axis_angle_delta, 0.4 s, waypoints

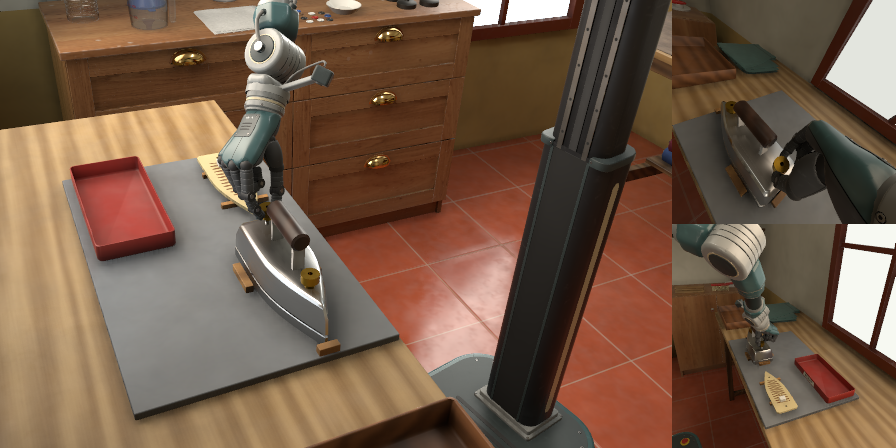R 483 -139 104, -9 30 -95, 96 29 0, 9, tips 15 30 124, 15 65 125, 7 44 65, -10 40 58, -21 40 53. Base. Camera 946 622 669, -51 -66 -55, -81 59 5

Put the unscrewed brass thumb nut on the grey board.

position: 0.2 -0.2 0.7; rotation: 0.20 0.41 -0.89 0.1; gripper: 0.0; thumb: 0.1 1.5 -0.4; index: 0.3 -1.4 -0.5; middle: 0.0 0.1 -0.2; ring: 0.0 0.1 -0.1; little: 0.0 0.1 -0.1
base: 0.0 0.0 0.0
